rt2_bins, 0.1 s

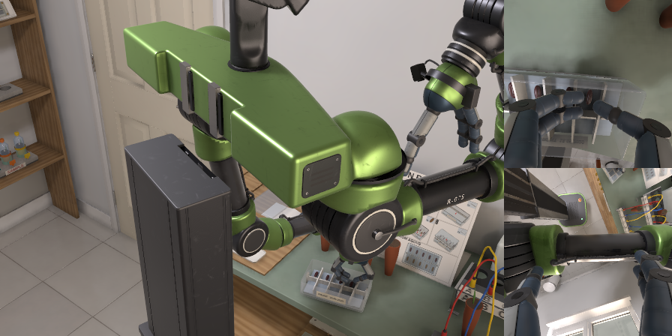R 245 -237 1645, 0 0 -100, 100 0 0, 126, tips 0 -75 146, 12 74 147, -12 74 147. L 518 200 882, 0 0 -100, 57 -82 0, 11, tips 0 15 130, 12 -13 131, -12 -13 131. Base. Camera -432 -760 2128, 45 72 -54, 85 -53 0

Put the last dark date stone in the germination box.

0 128 128 128 128 128 128 0 128 128 128 128 128 128 128 128 128 128 128 131 128 128 128 228 128 128 128 128 128 128 128 128 128 128 128 128
